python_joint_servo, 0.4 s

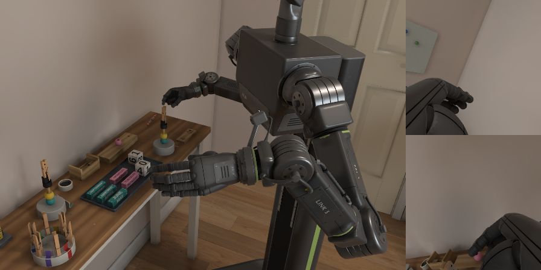R joints -42 5 59 116 105 -56 3, 255 -435 188, 66 67 -34, 71 -70 0, 16, tips 13 19 105, 13 60 106, 6 36 62, -8 34 55, -18 33 50. L joints -5 45 42 130 74 -61 62, 451 348 451, 54 -76 -37, -84 -51 -17, 81, tips 13 10 103, 18 -89 104, 3 -89 105, -11 -90 102, -24 -88 86. Torso joints 800. Base. Camera 614 921 853, -30 -81 -49, -95 32 5
right.servo_j([-0.728, 0.090, 1.022, 2.018, 1.839, -0.982, 0.058])
right.gripper.move(0.016)
right.move_thumb(0.013, 0.019, 0.105)
right.move_index(0.013, 0.060, 0.106)
right.move_middle(0.006, 0.036, 0.062)
right.move_ring(-0.008, 0.034, 0.055)
right.move_little(-0.018, 0.033, 0.050)
left.servo_j([-0.086, 0.782, 0.725, 2.274, 1.299, -1.069, 1.078])
left.gripper.move(0.081)
left.move_thumb(0.013, 0.010, 0.103)
left.move_index(0.018, -0.089, 0.104)
left.move_middle(0.003, -0.089, 0.105)
left.move_ring(-0.011, -0.090, 0.102)
left.move_little(-0.024, -0.088, 0.086)
torso.move(0.800)
base.move(0.000, 0.000, 0.000)

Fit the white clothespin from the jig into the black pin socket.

right.servo_j([-0.752, 0.141, 1.139, 1.872, 1.968, -1.102, -0.031])
right.move_ring(-0.008, 0.034, 0.054)
right.move_little(-0.018, 0.033, 0.049)
